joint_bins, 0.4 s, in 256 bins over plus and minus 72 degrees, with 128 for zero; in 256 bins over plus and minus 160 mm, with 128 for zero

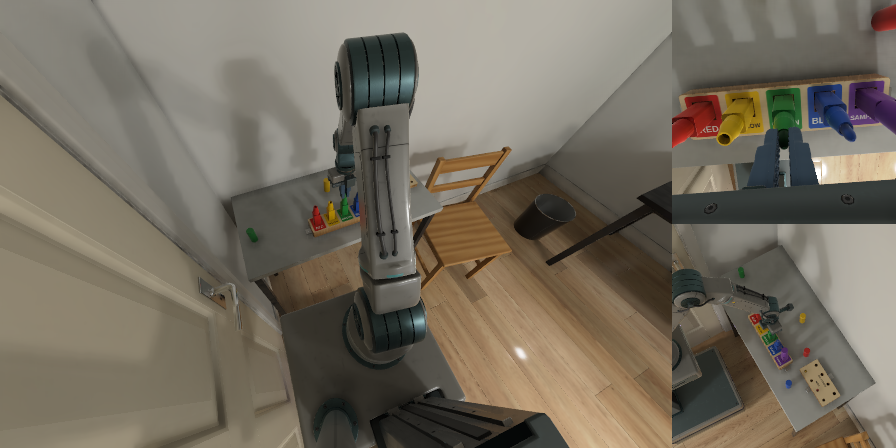R joints 6 32 -5 112 4 37 -19, 519 -88 146, -1 0 -100, 7 -100 0, 8. Torso joints 594. Base. Head -19 55. Camera -9 127 774, 54 -18 -82, -32 -95 0

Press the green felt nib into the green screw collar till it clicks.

128 129 128 129 128 127 128 52 128 128 128 128 128 128
